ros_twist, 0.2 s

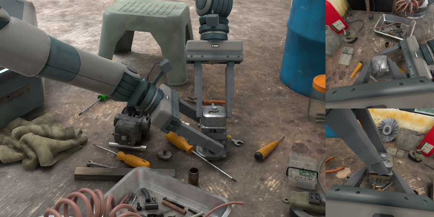R 756 186 45, 73 42 -54, 50 -87 0, 88. L 751 185 109, 28 -48 -83, -87 -50 0, 55. Camera 1064 -588 590, -44 75 -50, 86 51 1

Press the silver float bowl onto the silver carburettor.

right_twist: {linear: {x: 0.000, y: 0.000, z: 0.000}, angular: {x: 0.00, y: 0.00, z: 0.00}}
right_gripper: {position: 0.080}
left_twist: {linear: {x: 0.001, y: 0.002, z: -0.004}, angular: {x: 0.00, y: 0.00, z: 0.00}}
left_gripper: {position: 0.046}
